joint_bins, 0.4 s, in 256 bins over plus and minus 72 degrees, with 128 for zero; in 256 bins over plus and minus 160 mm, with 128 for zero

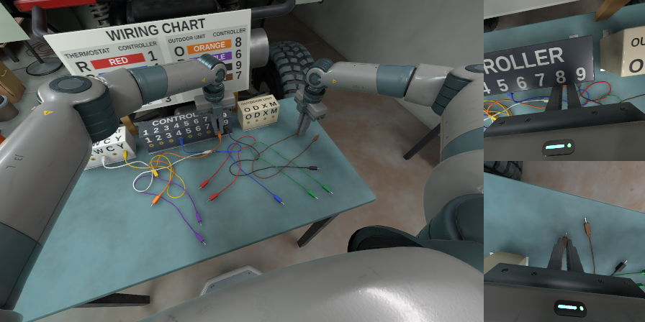R joints 75 59 -93 91 -98 75 -61, 601 -442 15, 0 0 -100, -100 -7 0, 11. L joints 84 -6 -102 56 -90 76 -117, 685 -116 47, 4 0 -100, -1 -100 0, 11. Torso joints 717. Base. Camera 125 -26 631, 55 -18 -82, -32 -95 0

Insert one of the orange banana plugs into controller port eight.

128 128 128 128 128 128 128 0 128 128 129 127 129 129 126 43 128 128 128 128
